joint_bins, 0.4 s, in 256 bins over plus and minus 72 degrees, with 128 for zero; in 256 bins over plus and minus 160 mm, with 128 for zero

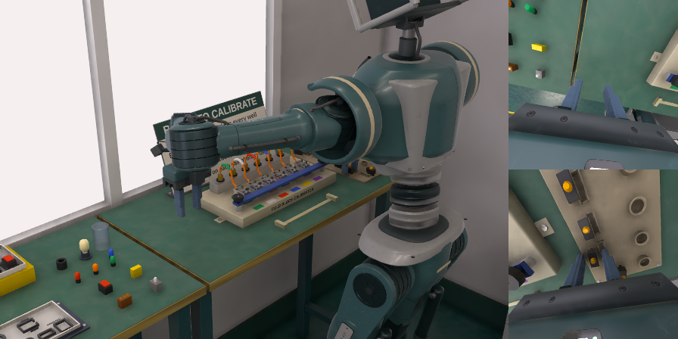R joints 51 66 -77 115 -114 76 -121, 365 -292 19, 0 0 -100, -15 -99 0, 31. L joints 110 78 -123 119 -93 76 -139, 364 358 126, 0 0 -100, 2 -100 0, 40. Torso joints 482. Base. Camera -692 1211 849, 64 -65 -42, -71 -70 0

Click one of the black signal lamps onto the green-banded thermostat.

128 128 128 128 128 128 128 0 128 128 128 128 128 128 128 93 128 128 128 128
